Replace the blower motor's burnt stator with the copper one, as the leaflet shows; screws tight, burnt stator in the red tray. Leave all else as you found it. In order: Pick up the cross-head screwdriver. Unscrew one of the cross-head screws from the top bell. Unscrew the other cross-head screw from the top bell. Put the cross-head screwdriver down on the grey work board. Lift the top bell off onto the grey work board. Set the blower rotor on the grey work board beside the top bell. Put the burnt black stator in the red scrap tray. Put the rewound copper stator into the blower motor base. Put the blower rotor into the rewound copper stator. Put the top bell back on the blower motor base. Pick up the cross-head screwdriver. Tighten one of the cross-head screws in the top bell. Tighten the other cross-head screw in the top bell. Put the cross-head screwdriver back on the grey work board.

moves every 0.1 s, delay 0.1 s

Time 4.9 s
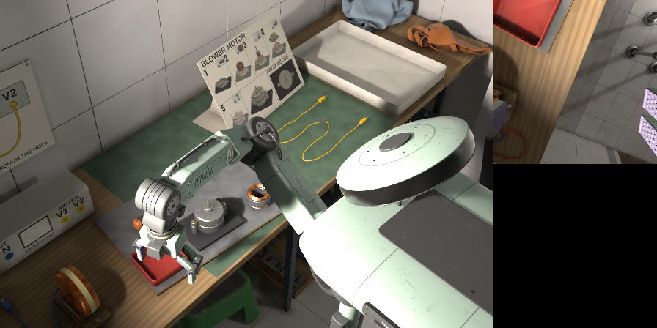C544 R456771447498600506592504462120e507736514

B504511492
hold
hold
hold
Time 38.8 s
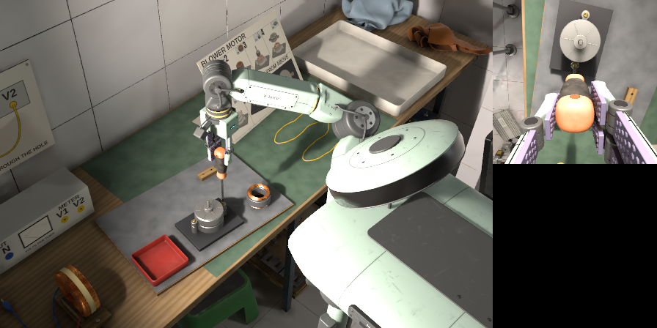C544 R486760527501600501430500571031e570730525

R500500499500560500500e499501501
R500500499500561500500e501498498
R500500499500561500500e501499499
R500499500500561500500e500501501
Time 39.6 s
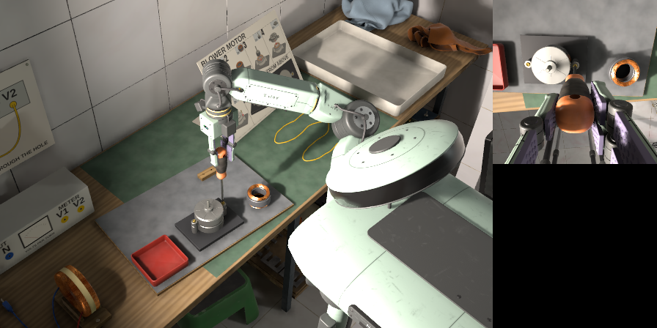C544 R486760526501600499582500557031e570730525

R499500500500561500500e500501501
R499500500500558500500e501500500
R500500500500537500500e500500501
hold
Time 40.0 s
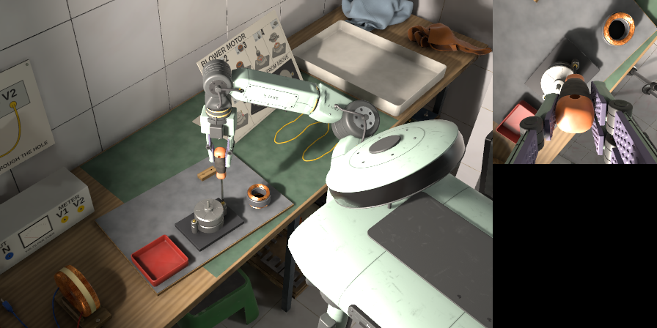C544 R485760526500600499598500479031e570731526

R500499500500502500500
hold
R500500500
R500503499
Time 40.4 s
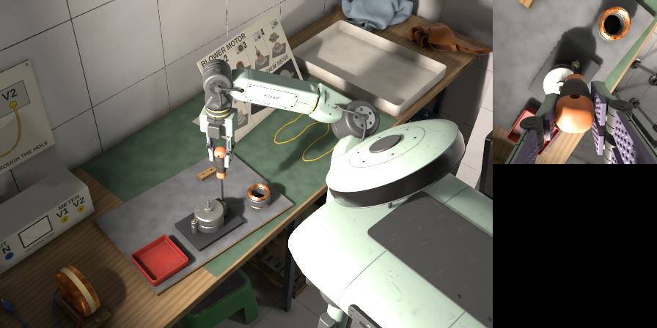C544 R485760526500600499597500474031e570731526

R500505499500496500500
R501504500500476500500
R501502500500454500500
R501502501500443500500
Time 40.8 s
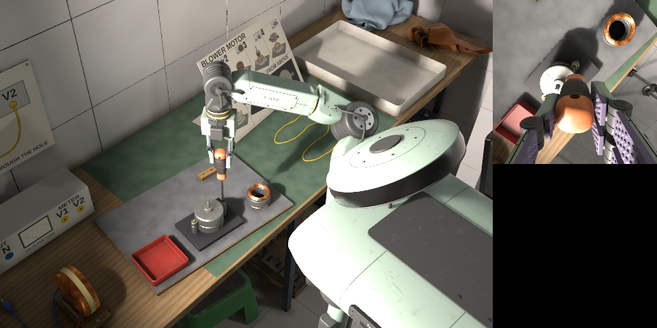C544 R486760526500600500600500496031e569733527

R501502501500439500500e491518511
R501502501500439500500e498506503
R500502501500439500500e501499499
R500502501500438500500e500501500
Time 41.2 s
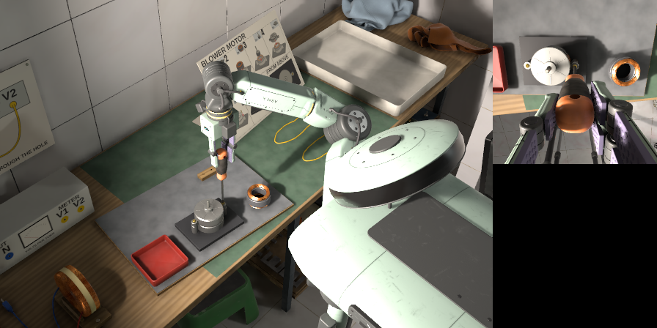C544 R486760526500600500569500573031e567739531

R500502501500438500500e500502501
R500502501500439500500e501501500
R500502502500439500500e498505503
R500502502500438500500e497508505
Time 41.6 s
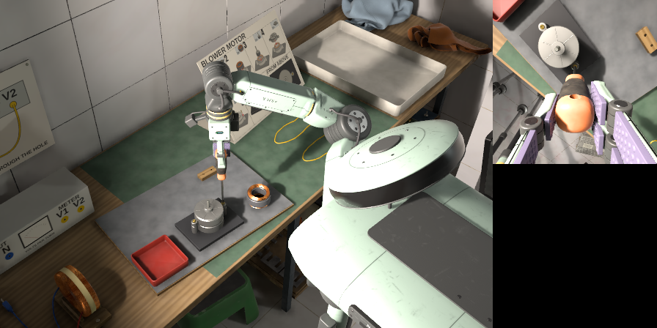C544 R486760527501600501488500599031e566739531

R499502502500438500500e497506504
R499502501500438500500e499504502
R499502501500439500500e500503501
R499502501500438500500e500502501
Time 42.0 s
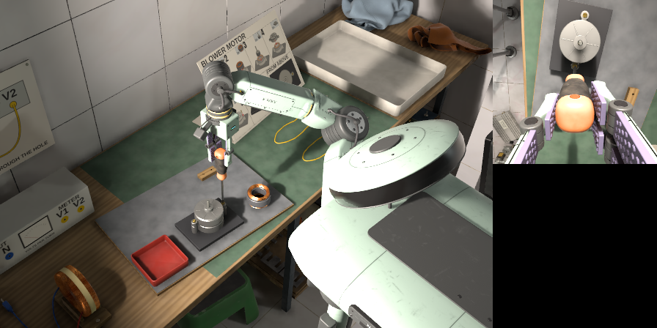C544 R486760527500600501416500555031e565741533

R499502501500439500500e500502501
R499502500500438500500e500502501
R499502500500438500500e500502501
R498502500500439500500e500502501
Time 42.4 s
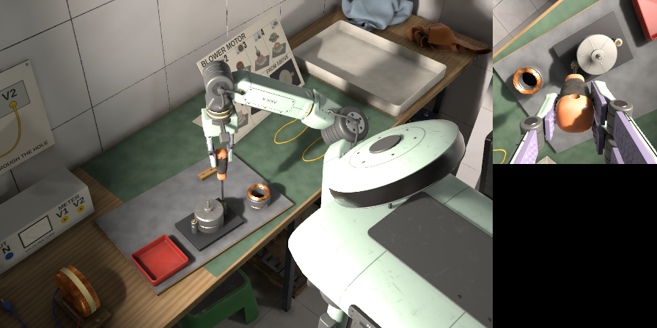C544 R486760527500600501404500471031e565742533

R498502500500439500500e499502501
R499502500500440500500e500503501
R499502499500443500500e500501500
R499500500500462500500e501498499
